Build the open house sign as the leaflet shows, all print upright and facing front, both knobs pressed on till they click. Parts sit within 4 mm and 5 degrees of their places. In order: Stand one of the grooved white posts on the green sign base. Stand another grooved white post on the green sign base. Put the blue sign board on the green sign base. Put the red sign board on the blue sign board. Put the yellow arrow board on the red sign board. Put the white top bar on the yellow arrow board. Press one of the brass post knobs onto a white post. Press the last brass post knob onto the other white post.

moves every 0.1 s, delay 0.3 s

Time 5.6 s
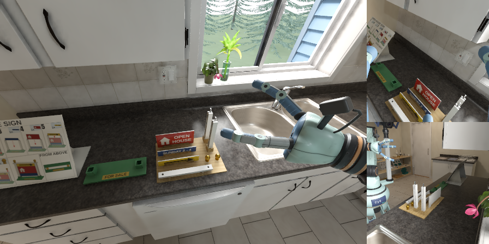C541 R534553309424511564565520573142t500418647i571541647m429541647e527518206 E503541

hold
B500501502
B501504506
B502509512
B502514519
B502518525
B503522531
B504525535
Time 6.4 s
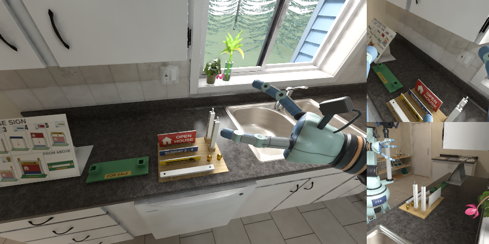C541 R534553309424511564565520573142t500418647i571541647m429541647e527518206 E503541

B504528540
B504531544
B504534548
B504536550
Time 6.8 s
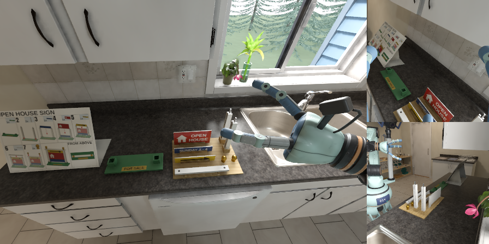C541 R534553309424511565565520573142t500418647i571541647m429541647e527518206 E503541

B504537551
B504537552
B505537553
B505536552
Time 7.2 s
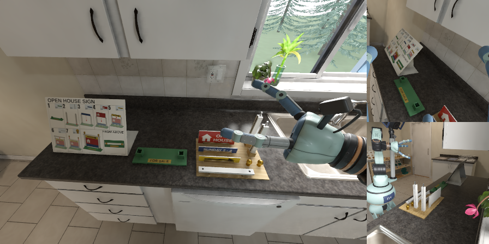C541 R534553309424511565565520573142t500418647i571541647m429541647e527518206 E503541

B504537552
B504535549
B504533547
B504530543
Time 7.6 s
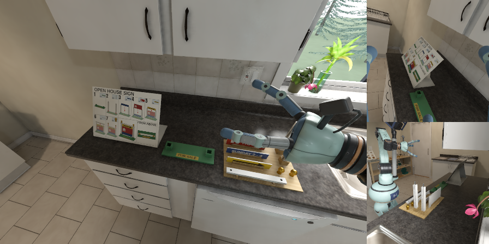C541 R534553309424511565565520573142t500418647i571541647m429541647e527518206 E503541

B504527539
B503525535
B503521529
B503517524
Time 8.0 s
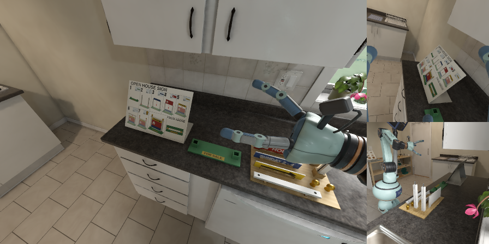C541 R534553309425511565565520573142t500418647i571541647m429541647e527518206 E503541

B502512518
B501508512
B500504506
hold
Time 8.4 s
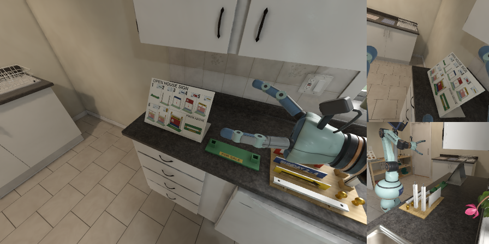C541 R534553309425512565565519573142t500418647i571541647m429541647e528518206 E503541

hold
hold
hold
hold
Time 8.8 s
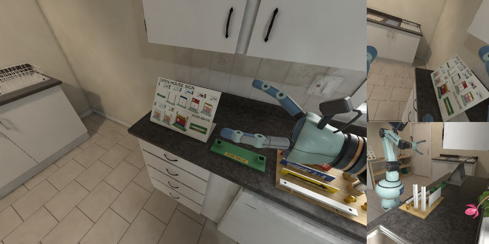C541 R534553309424511565565519573142t500418647i571541647m429541647e527518206 E503541

E496500
E477500
E446501
E413501
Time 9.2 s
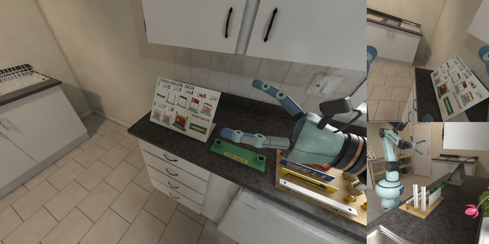C541 R534553309424511565565520573142t500418647i571541647m429541647e527518206 E503541

E391501
E384501
E396501
E426501
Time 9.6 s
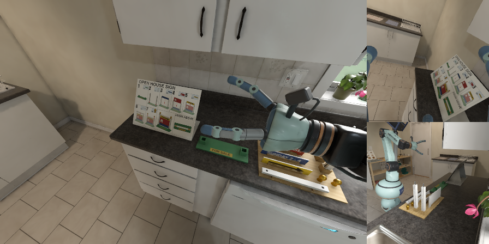C542 R519553314414511549551520584142t500418647i571541647m429541647e531518212 E492541

hold
hold
hold
hold
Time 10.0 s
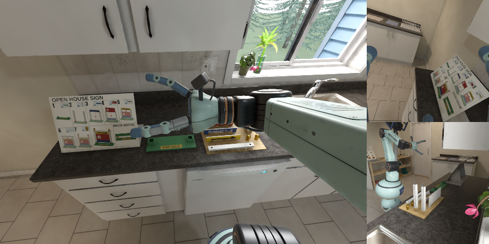C542 R479553313401511506509520598142t500418647i571541647m429541647e535518227 E466541

hold
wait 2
R491501490503495500500t500512500i490494500m510494500
R482502481506490500500
R476508479506487500500t500511499i491495499m509495499
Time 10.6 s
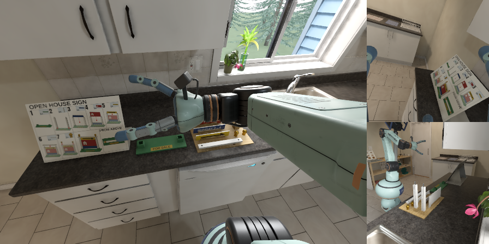C542 R474553312401511501503520598142t500418647i571541647m429541647e535518229 E463541

R474516484504487499500t500507499i491495499m509495499
R479526505502492498500t500506500i490495500m510495500
R486534526501499496500t500505500i489494500m510494500
R490537537502502495500t500506500i489494500m511494500
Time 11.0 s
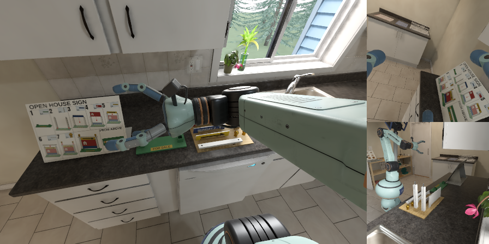C542 R467554305401512489491513599124t500430647i561535647m439535647e541517232 E463541

R494536538504504495500t500507500i490494500m510494500
R501535539505506495500t500508500i490494500m510494500
R509533538506508494500t500508500i490494500m510494500
R520527534509511494500t500509500i490494500m510494500
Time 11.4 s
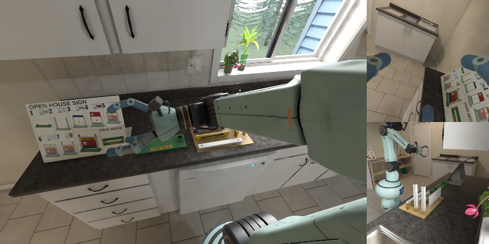C542 R460568313403517484485511598101t500438647i549528647m451528647e540512251 E463541

R529520528510513494500t500509500i490494500m510494500
R534514525511513493500t500510500i491495500m509495500
R534509525512513493500t500512500i496497500m504497500
R534508527513512492500t500512500i496498500m504498500
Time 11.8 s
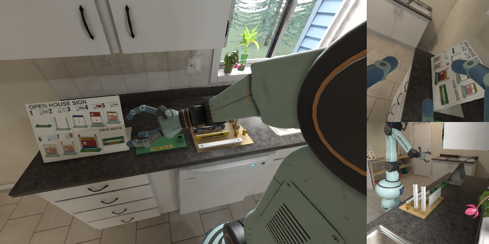C542 R464583329403526497497502600076t500448647i537521647m463521647e535512264 E463541

R534507528513512492500t500505500i499499500m501499500
R537508529512512491500t500507498i487492496m514492496
R540508528511512490500t500505500i499500500m501499500
R542509526511511489500t500511498i489494496m511494496
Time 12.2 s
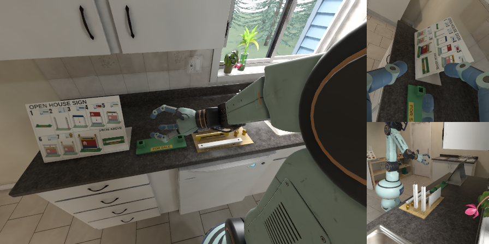C542 R479588342408534519514483598055t500461647i529517647m470517647e534512262 E463541

R545509524510511489500t500501501i505503502m495503502
R547510521509512488500
R547511519508511488500i507504502m493504502
R547511516508510487500
